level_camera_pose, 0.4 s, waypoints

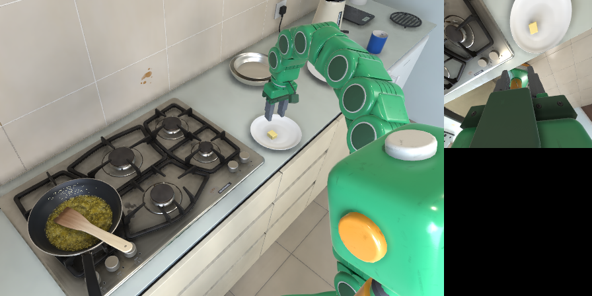R 212 768 884, -1 100 -1, 89 1 46, 40. Camera 1866, 4 73 68, 100 -5 0
R553692471499600499589501546040

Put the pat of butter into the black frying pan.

R561726493500600501579500561040
